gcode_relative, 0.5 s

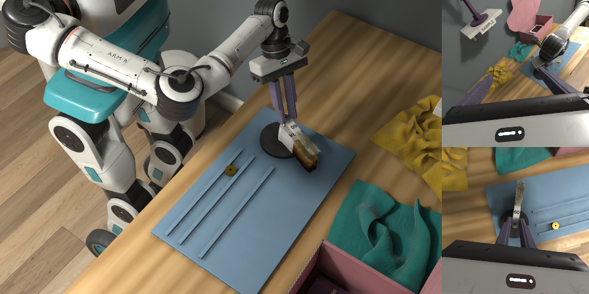R 490 38 113, 32 -19 -93, -51 -86 0, 22. L 438 252 387, 62 -51 -60, -73 -65 -21, 128. Camera 728 -759 1041, -29 54 -79, 89 46 0

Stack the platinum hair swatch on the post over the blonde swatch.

T1 G91 G1 X0.4 Y-1.0 Z-7.9 A0.0 B0.0 C0.0 S0.0
T2 G91 G1 X0.0 Y-0.1 Z0.0
